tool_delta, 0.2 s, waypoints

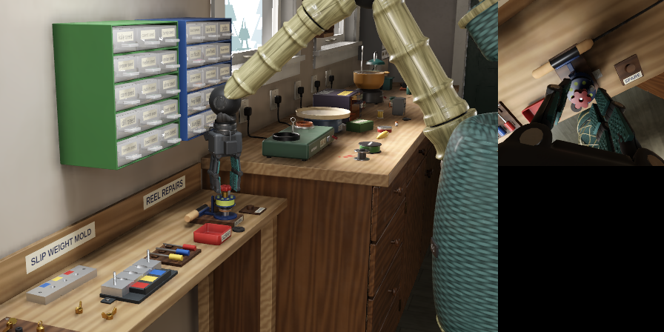R -63 493 1847, 0 100 1, 92 0 40, 44. Camera 606, 0 23 97, 100 -1 0

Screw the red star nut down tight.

R500501500500500446500
